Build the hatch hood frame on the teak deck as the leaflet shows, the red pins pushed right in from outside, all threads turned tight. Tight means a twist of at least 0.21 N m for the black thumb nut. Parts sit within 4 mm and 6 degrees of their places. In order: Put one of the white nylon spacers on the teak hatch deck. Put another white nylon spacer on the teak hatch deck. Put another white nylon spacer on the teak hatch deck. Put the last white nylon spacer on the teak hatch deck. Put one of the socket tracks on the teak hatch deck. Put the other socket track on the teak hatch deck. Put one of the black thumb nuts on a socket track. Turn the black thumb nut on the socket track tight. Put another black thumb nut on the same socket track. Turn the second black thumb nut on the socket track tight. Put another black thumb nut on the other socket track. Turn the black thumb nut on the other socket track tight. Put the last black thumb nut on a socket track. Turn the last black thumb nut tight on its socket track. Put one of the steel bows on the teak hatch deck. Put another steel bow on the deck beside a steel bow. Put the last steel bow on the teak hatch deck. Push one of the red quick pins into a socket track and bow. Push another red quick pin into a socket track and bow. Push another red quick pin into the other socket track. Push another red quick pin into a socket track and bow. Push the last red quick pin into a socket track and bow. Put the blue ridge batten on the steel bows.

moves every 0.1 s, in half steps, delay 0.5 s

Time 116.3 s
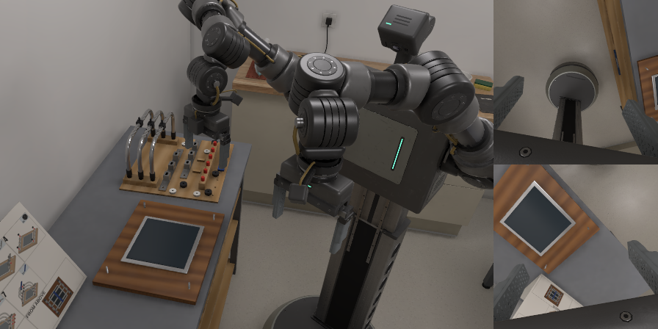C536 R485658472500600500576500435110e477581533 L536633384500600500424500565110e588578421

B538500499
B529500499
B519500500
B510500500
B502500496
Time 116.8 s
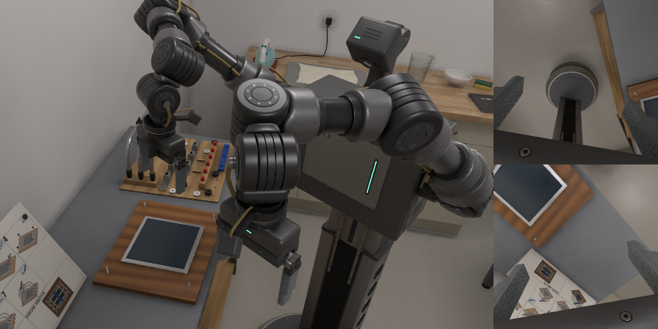C536 R461658444500600500576500435110e452581505 L512633356500600500424500565110e563578392

B500500486
B500500472
R499500504 B500500459
L492502504 B500500449
R495502503 B500500440
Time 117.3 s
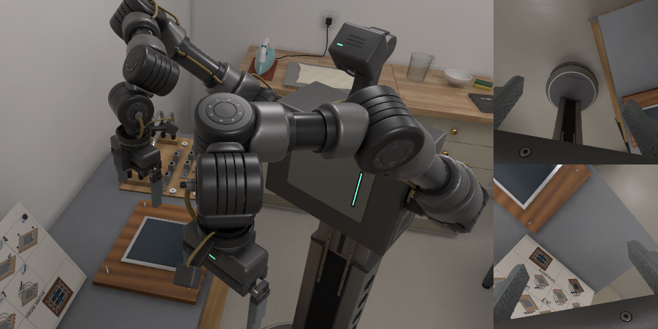C536 R454658436500600500576500435110e446581498 L504633348500600500424500565110e557578385

R499500504 L497500503 B500500433
B500500428
Le506494499 B500500425
R502498501 L502498501 B500500424
B500500428
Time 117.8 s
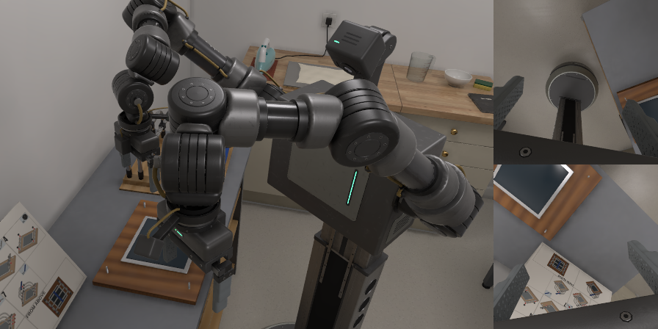C536 R451658452500600500568500427110e450581514 L490633358500600500432500573110e547578389

B500500432
B500500439
B500500447
B500500459
L504500495 B500500470
